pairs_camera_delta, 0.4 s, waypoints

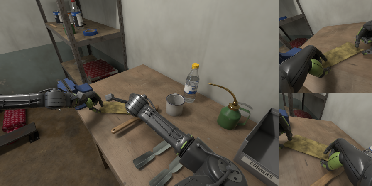R -47 82 708, -23 62 75, 19 -73 65, 12, tips 15 28 124, 15 66 125, 7 44 74, -10 40 66, -22 39 59. L -197 74 727, 45 65 61, -17 73 -66, 12, tips 15 -28 125, 15 -66 126, 7 -43 74, -10 -40 66, -21 -39 59. Camera 529, -4 -80 -60

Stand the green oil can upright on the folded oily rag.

R: position x=-1 y=-33 z=-17 rotation rx=+0.0 ry=-0.1 rz=+0.0 grip=-1 thumb thumb_x=+0 thumb_y=+0 thumb_z=+0 index index_x=+0 index_y=+1 index_z=+0 middle middle_x=+0 middle_y=+0 middle_z=+0 little little_x=+0 little_y=+0 little_z=+0 | L: position x=-1 y=-32 z=-17 rotation rx=+0.0 ry=+0.0 rz=+0.0 grip=-1 thumb thumb_x=+0 thumb_y=+0 thumb_z=+0 index index_x=+0 index_y=+0 index_z=-1 middle middle_x=+0 middle_y=-1 middle_z=-1 ring ring_x=+0 ring_y=+0 ring_z=+0 little little_x=+0 little_y=+0 little_z=+0
